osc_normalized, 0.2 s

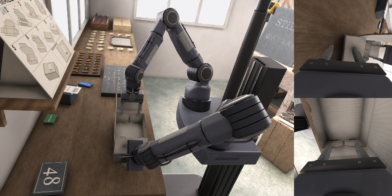R 433 -80 928, 0 0 -100, 100 1 0, 76. L 465 214 918, 30 -65 -70, 0 -73 68, 62. Base. Camera 523 842 1584, -15 -84 -52, -99 10 12

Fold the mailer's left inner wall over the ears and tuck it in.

[0.000, 0.000, 0.000, 0.000, 0.000, 0.000, -0.38, -0.003, -0.162, 0.038, -0.026, -0.074, 0.075, -0.12, 0.000, 0.000, 0.000]
